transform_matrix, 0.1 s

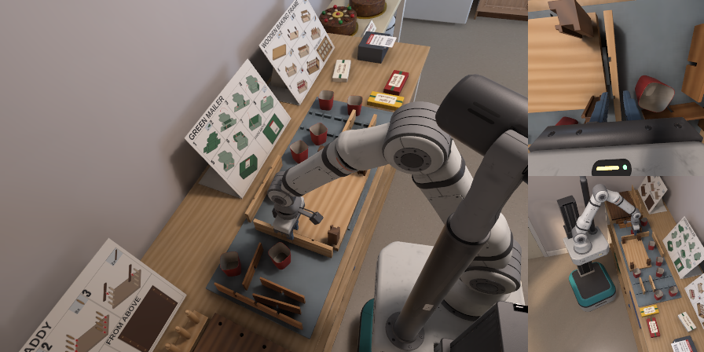R 140 470 83, 0 0 -100, -97 23 0, 25. Base. Camera -346 291 1033, 56 26 -79, 23 -96 -15
matrix: -0.227 -0.974 0.003 0.140 -0.974 0.227 -0.001 0.470 0.000 -0.004 -1.000 0.083; gripper: 0.025
base: 0.000 0.000 0.000

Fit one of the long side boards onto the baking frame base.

matrix: -0.226 -0.974 0.004 0.140 -0.974 0.226 -0.001 0.471 0.000 -0.004 -1.000 0.064
